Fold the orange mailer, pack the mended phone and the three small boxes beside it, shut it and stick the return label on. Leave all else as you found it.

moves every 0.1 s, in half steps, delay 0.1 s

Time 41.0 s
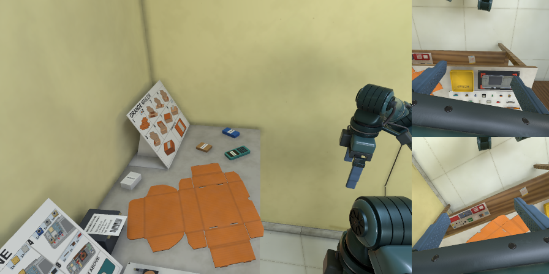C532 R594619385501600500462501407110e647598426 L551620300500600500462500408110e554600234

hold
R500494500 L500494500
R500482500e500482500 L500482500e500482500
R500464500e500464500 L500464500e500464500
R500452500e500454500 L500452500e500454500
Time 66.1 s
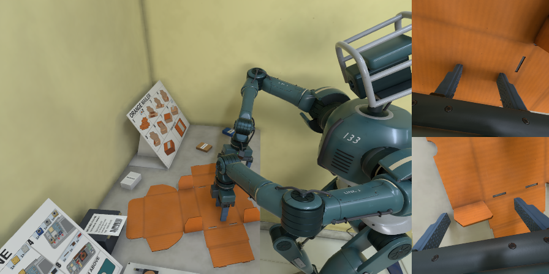C532 R521677453481597488404479482110e552602529 L507684411489599498519500402060e548614348

R484484498
R480480496
R478480496
R474476496
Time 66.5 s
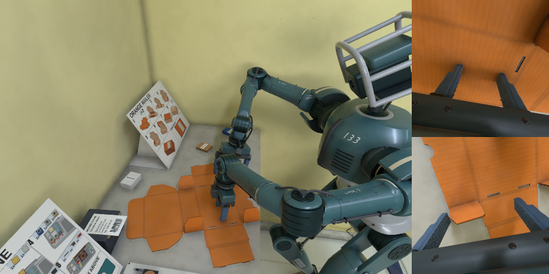C532 R518673452481597488404479482110e552601528 L507684411489599498519500402060e548614348

R467474496
R457476494
R447478492
R440488489
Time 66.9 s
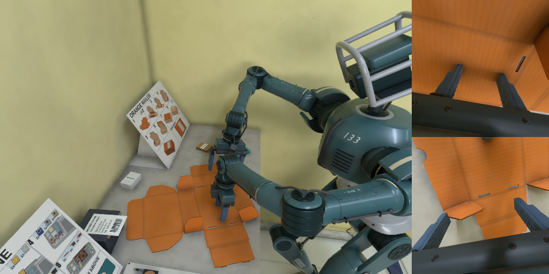C532 R513668451483598488404480481110e551600527 L507684411489599498520500402059e548614348

R437498490
R437512490
R436522492
R445534493e482510474
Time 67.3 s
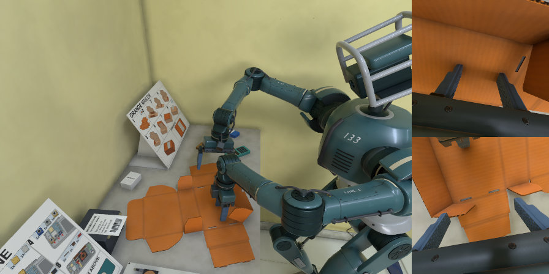C532 R501665449483598487404481481110e547599521 L507684411489599498520500402059e548614348

R455538495
R473534498
R487526501501500503500
R494504504503500493500
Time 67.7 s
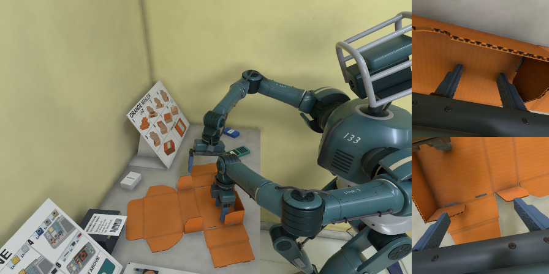C532 R494667447483598487404481481109e544601516 L507684411489599498520500402059e547614348

R490482503505500483500
R469474496505500476500
R456482491507500471500
R452498490506500468500
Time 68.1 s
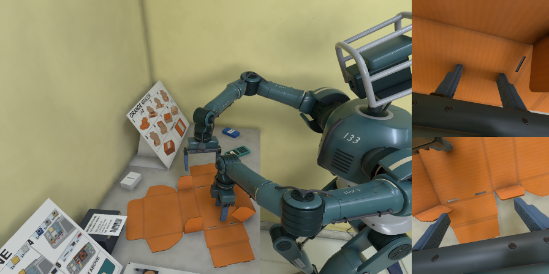C532 R490663447498600491402496481110e541600511 L507684411489599498520500402059e548614348

R454506491505500470500
R461512491506500474500
R466514493504500478500
R474514494503502482500
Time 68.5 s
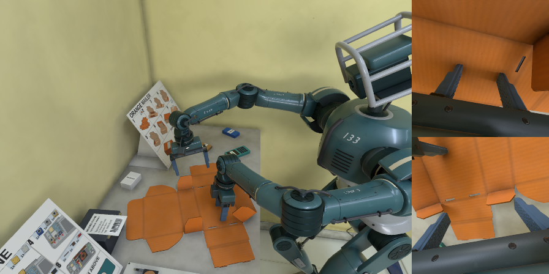C532 R482663445519598495403518481110e535605490 L507684411489599498520500402059e548614348

R484510498502502490500
R492506499501500496500
hold
hold
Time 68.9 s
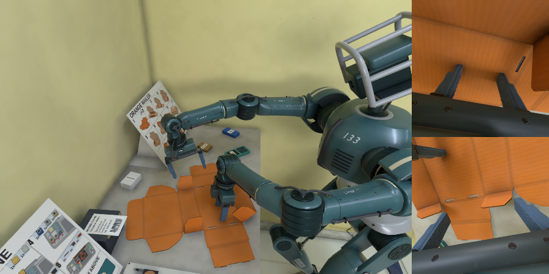C532 R480664444526597496405525481110e534610476 L507684411489599498520500402059e548614348

hold
hold
R489524500500498500500 L503536499
R483548500
R486560499 L503538499
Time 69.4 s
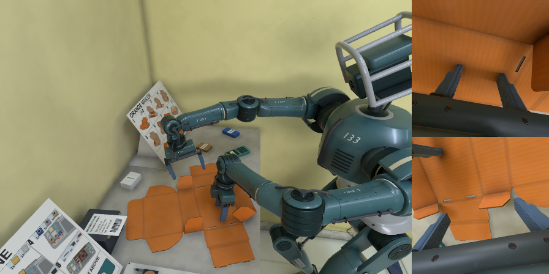C532 R479667444525597496405524481110e534612474 L507684411489599498520500402059e548614348

R493558502502498501500
R495538502
hold
R503496499
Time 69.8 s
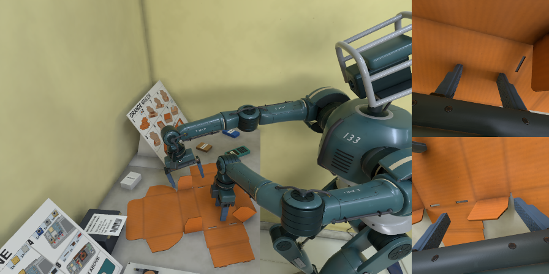C532 R477676444525597497405524480110e535619468 L507684411489599498520500402059e548614348

R510486502
R513478505
R516476502
R522474504
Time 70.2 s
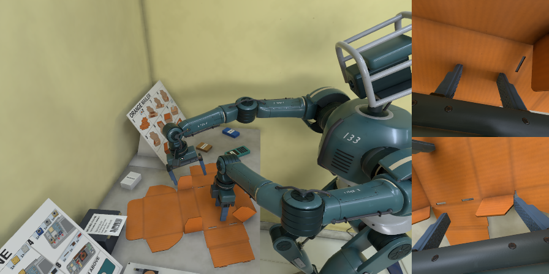C532 R480672445525597497405524480110e534614477 L507684411489599498520500402059e548614348

R532472506
R544474509499500497500
R552482510
R558496512
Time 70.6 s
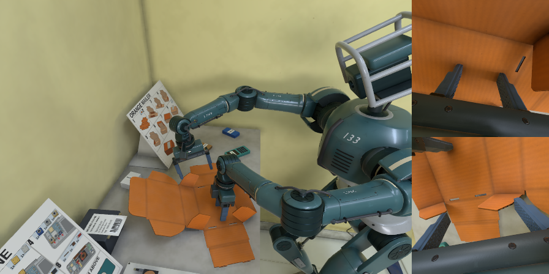C532 R489665446523597496404522480110e535607494 L507684411489599498519500402059e548614348

R559508513e516484558
R559520515
R555528513502498494500
R545528511506498496500
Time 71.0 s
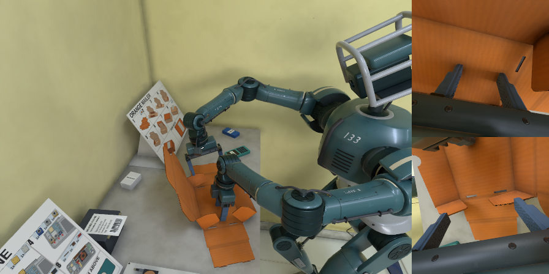C532 R501665449522597496404521480110e539603506 L507684411489599498519500402059e548614348

R533524509508498497500
R517518507
R505514504501500496500
R503520503500500504500
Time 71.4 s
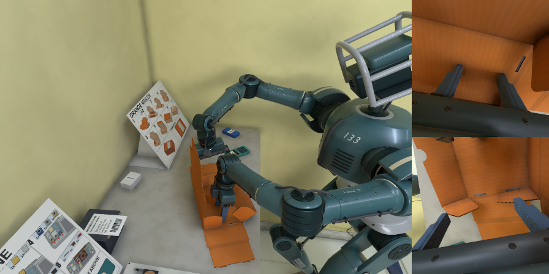C532 R505667450520598498404519480110e540603508 L507684411489599498519500402059e548614348

R501526503498500516500
R489520500497500518500
R473512498499500513500
R462512493500500511500
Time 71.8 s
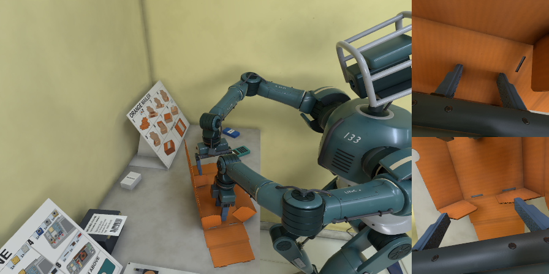C532 R504668450508600496402507480110e542602513 L507684411488599498519500402059e548614348

R462514493497500512500
R474516496
hold
R493518502501500503500
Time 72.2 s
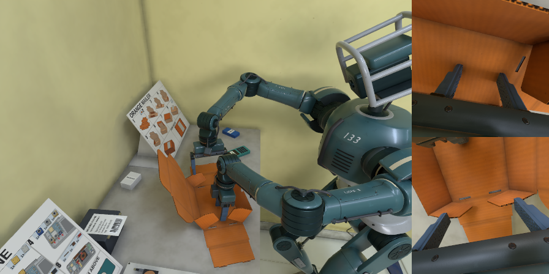C532 R499667448502600495402501480110e541602511 L507684411489599498519500402059e548614348

hold
hold
R497518501500500500460 L503538499501502498460
R498520499500500500460 L503538499501502498460
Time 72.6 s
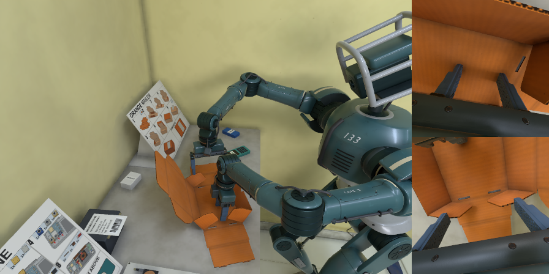C532 R498667448501600495402500480108e541602511 L507684411489599498519500402059e548614348

R498520499500500500464 L503538499501500498460
R498520499 L502534501501500498460
R498520499 L502514501501500498460
R501520498 L501488503501500498468
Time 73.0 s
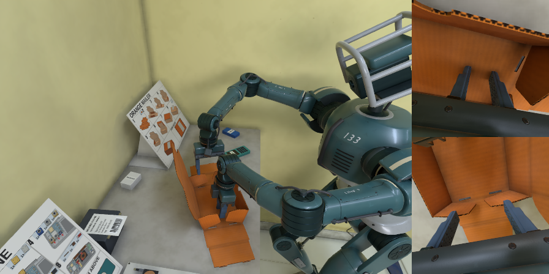C532 R499668448501600495402500480072e541602511 L507683411489599498519500402028e548614348

R501520498 L499452502
R501522498 L496418499504500500500
R501526498 L500404483510500497500
R501530498 L503404465515500495500
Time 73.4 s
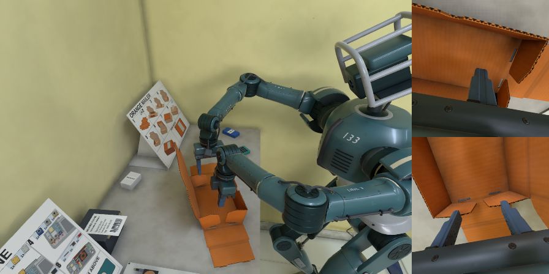C532 R499668448501600495402500480068e541602512 L507671411490599500519502402000e548610347

L510430431511500494500
L516464401503500493500
L518492384495500491500
L518504378493500491500
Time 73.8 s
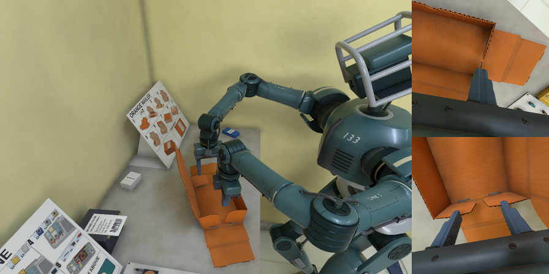C532 R499668448500600494402499480067e541602511 L511658391494600505520506402000e557604328

L517516380493500491500e549500429
L516528388492500493500
L514544404493500495500
L514560422
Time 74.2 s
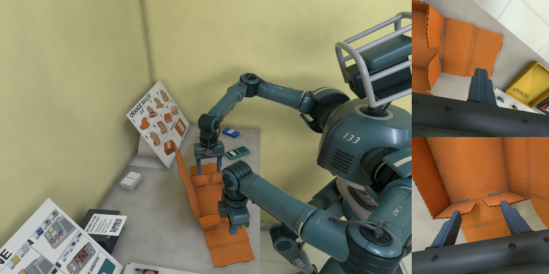C532 R499668448500600494402499480067e541602511 L515662370499600501520501402000e565605317

L511558440499500497500
L506544457
L502524479
hold
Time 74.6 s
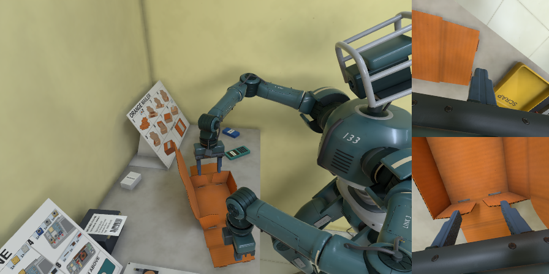C532 R499668448500600494402499480067e541602511 L517673358500600500520500402000e572610308

hold
hold
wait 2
L495504502
hold
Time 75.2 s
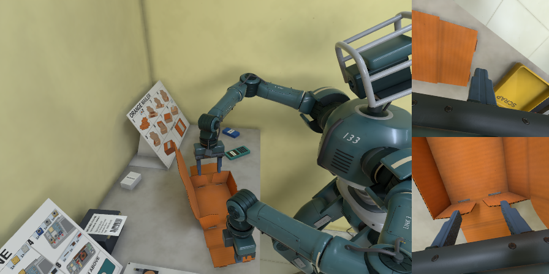C532 R499668448500600494402499480067e541602511 L517673358500600500520500402000e572610309

L496504500
hold
hold
L500524500
L501544498500498500500
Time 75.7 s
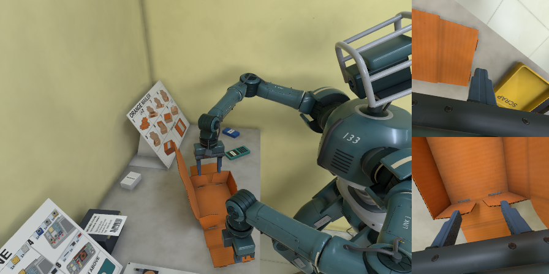C532 R499668448500600494402499480067e541602511 L517673358500600500520500402000e572611309

L501550496
L498542499
L499532504
L496520509
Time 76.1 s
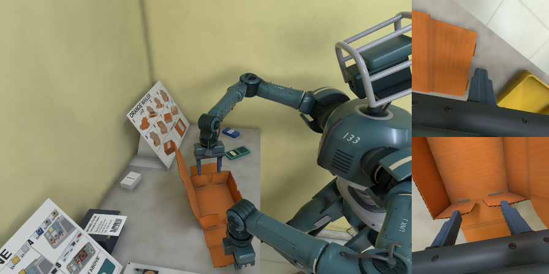C532 R499668448500600494402499480067e541602511 L517682358500600500521500402000e571614309

L496510516
L493504517
L495502513
L497500507
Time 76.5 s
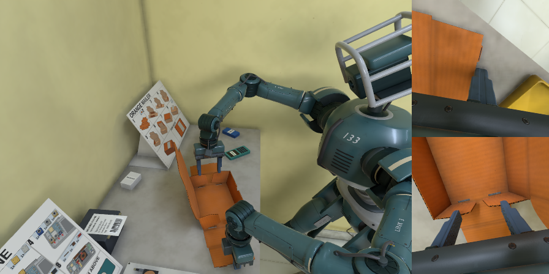C532 R499668448500600494402499480067e541602511 L517684360500600500521500402000e570616310

L497492507
L496480509
L495470513
L493466517506500500500
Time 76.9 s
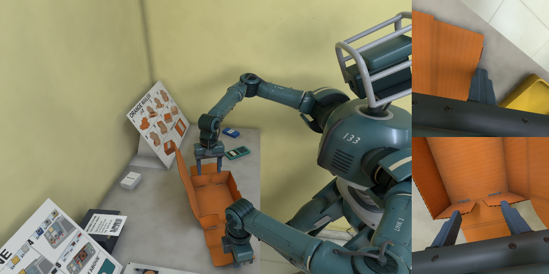C532 R499668447500600494402499480067e541602511 L517683360500600499521499402000e569615311

L492464525514500501500
L491464535522500504500e510490491
L489472545528500507500e510496491
L486486551532500506500e510506491
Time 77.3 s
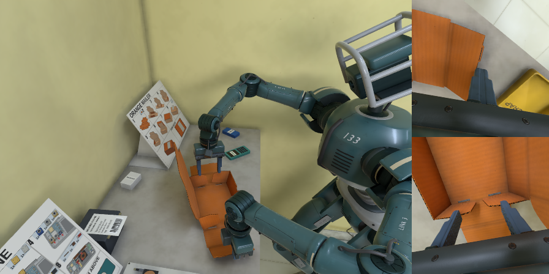C532 R499668447500600494402499480067e541602511 L516675363499600506521506402000e571612310

Re499504497 L488510547534502507500
L492526538530500505500
L495532530522500504500
L495528524512500503500
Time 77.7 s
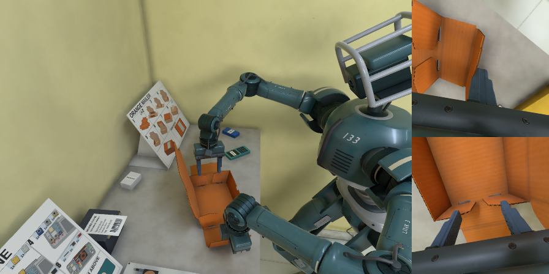C532 R499668447500600494402499480067e541601511 L514675372494596528520528406000e573615308

L493506519
L493490523501500498500
L491476529493500497500
L491464535486500497500
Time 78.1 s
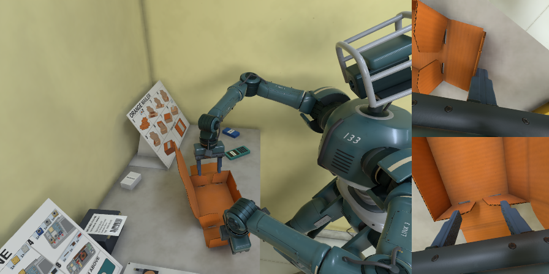C532 R499669447500600495402499480067e541601511 L513676375493595532520532407000e572617308

R502528505 L491466535477500498500
L489468539472500495500
L488474542466500493500
L486480546464500492500
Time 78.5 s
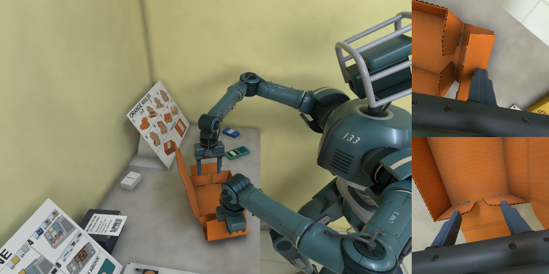C532 R499669447500600494402499480067e541601511 L512668383497599514521515403000e560609322

L485486548464500492500
L487492549462500493500
L487500544465500495500
L489504539472500495500
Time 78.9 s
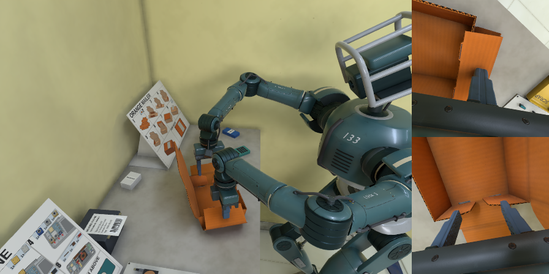C532 R499669447500600494402499480067e541601511 L510666392502600491521491403000e552605337

L491506522484500498500
L494504509
hold
L496502500500500500500
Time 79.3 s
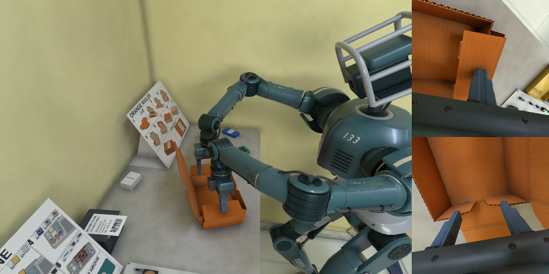C532 R499669447500600494402499480067e541601511 L509666397504597478520477405000e548604349

hold
hold
hold
R500530504503500499487 L497504501500500500540
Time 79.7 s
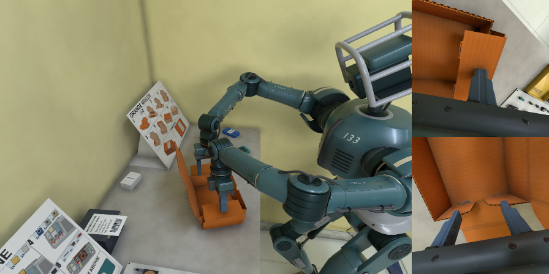C532 R499669447501600494402499480067e541601511 L509666397505597478520477405000e548604349

R500532504 L497504501500500500540
L497504501500500500540
R500528504 L498504499500500500537
R500528504
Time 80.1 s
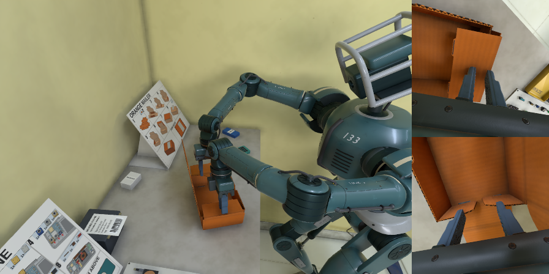C532 R499669447500600494402499480054e541602511 L509666397504597478520477405022e548604349

hold
hold
hold
hold
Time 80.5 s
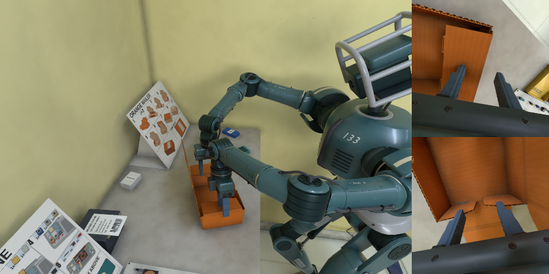C532 R499669447500600494402499480054e541602511 L509666397504597478520478405050e548604349

L496510499513500505500
L495518496527500513500
L491528496527502524500
L484534498518502535500
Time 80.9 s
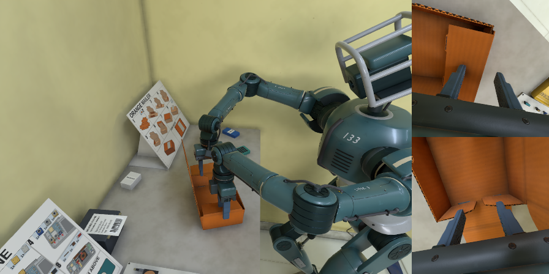C532 R499669447500600494402499480054e541602511 L508668397498599490521491403050e550605343

L477536499506502545500
L471534497495502550500
R500528504 L467530496489500554500
L468526494487500555500
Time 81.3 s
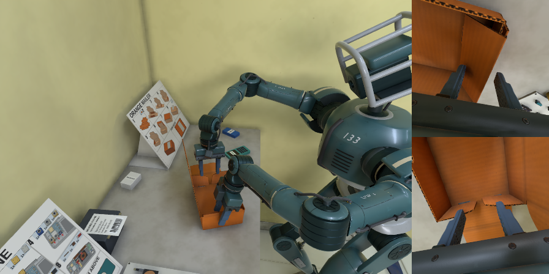C532 R499669447500600494402499480053e541602511 L503675396460591492521500402050e553607334

L472520493490500548500
L479516494492500536500
L487512495495500519500
L493508495497500507500
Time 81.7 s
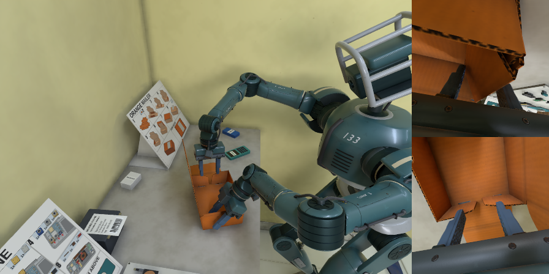C532 R499669447500600494402499480053e541602511 L499677396438577487520501402050e552608335

hold
hold
L497506492498498499460
L498506488498498499460
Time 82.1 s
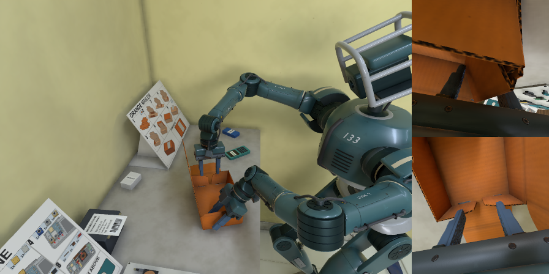C532 R499669447500600494402499480053e541602511 L499677396436576488520501402050e552609335

L499504487499498497461
hold
L496502488496498499500
hold
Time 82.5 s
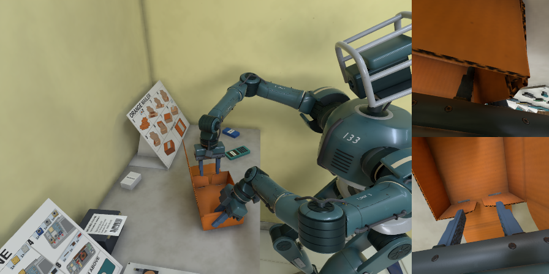C532 R499669447500600494402499480053e541602511 L499678395437577488520501402017e553609335

hold
hold
hold
L496508500500500500497
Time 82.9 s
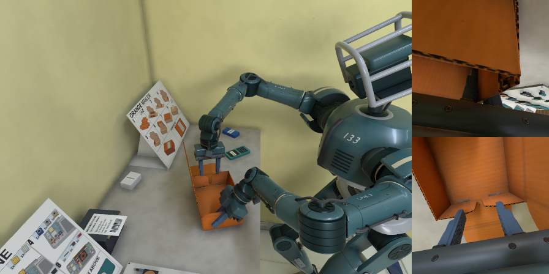C532 R499669447500600494402499480053e541602511 L500678394437577487520500402009e553609334

L496514500
L495520502
L495526502
L495534502
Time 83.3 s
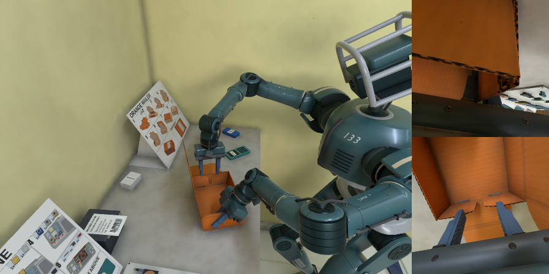C532 R499669447499600494402498480053e541602511 L499679394437576487520500402009e553610334

L496542500
L497546503
L497552501
hold
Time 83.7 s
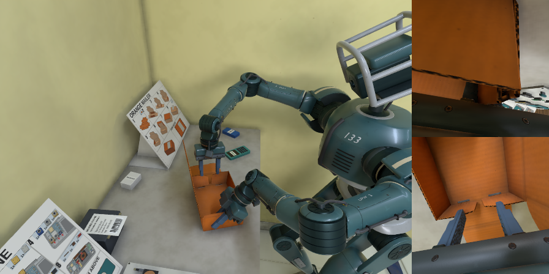C532 R499669447499600494402498480053e541602511 L499680394436575487520500402009e552611335

L497550503
hold
hold
L494506500500500500500
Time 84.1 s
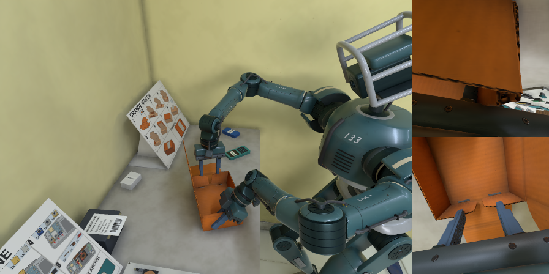C532 R499669447499600494402498480053e541602511 L499680394436576487520500402009e552611335

hold
L493504502499500502500
hold
hold
L497502501500500500500
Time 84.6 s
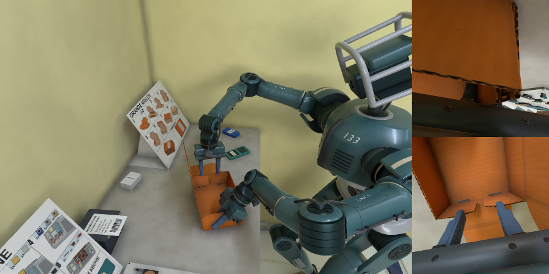C532 R499669447500600494402499480053e541602511 L499680394437577487520500402009e553610335

hold
hold
hold
L497502501500500500505
hold
